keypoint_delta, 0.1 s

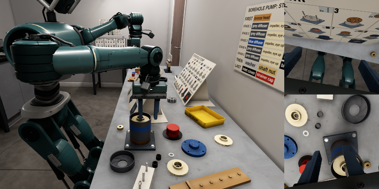R 25 294 538, -1 100 0, -100 -1 -5, 41. L -32 177 948, 0 100 0, 1 0 -100, 110. Base. Camera 457, 1 37 93, 100 -1 0

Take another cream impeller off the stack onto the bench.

R489477528499500509501500492 L500500500 B500500500
